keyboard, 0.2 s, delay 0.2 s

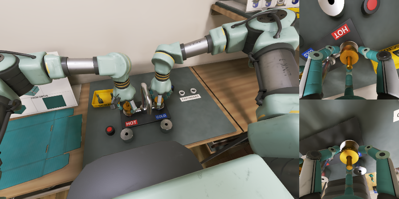R 48 470 377, -2 100 -3, 81 0 -59, 53, tips 0 -34 147, 30 17 146, -30 17 146. L -107 469 337, 0 100 0, -97 0 -23, 53, tips 0 34 147, 30 -17 147, -30 -17 147. Base. Head -14 51. Camera 1448, 0 78 63, 100 0 0

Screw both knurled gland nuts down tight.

R> x2 thumb 0 2 1 middle 1 -1 0 L> x2 thumb 0 -2 0 index -2 1 0 middle 1 1 0
